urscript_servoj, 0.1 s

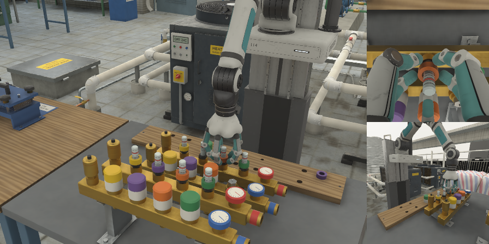R joints -3 53 91 1 36 -34, 636 35 112, 0 0 -100, 80 60 0, 36, tips 0 -26 147, 24 -8 147, 15 21 147, -15 21 146, -24 -8 146. Torso joints 868. Base. Camera 1520 390 712, -78 -43 -45, -49 87 0
servoj([-0.0573, 0.9191, 1.5906, 0.0097, 0.6292, -0.5882])
rq_move(197)
set_thumb([0.000, -0.026, 0.147])
set_index([0.024, -0.008, 0.147])
set_middle([0.015, 0.021, 0.147])
set_ring([-0.015, 0.021, 0.146])
set_little([-0.024, -0.008, 0.146])
set_torso([0.868])
set_base([0.000, 0.000, 0.0000])

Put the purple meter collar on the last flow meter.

servoj([-0.0576, 0.8745, 1.6091, 0.0093, 0.6548, -0.5875])
rq_move(184)
set_thumb([0.000, -0.030, 0.147])
set_index([0.028, -0.010, 0.147])
set_middle([0.017, 0.024, 0.147])
set_ring([-0.017, 0.024, 0.147])
set_little([-0.028, -0.009, 0.146])
set_base([0.000, 0.000, 0.0001])
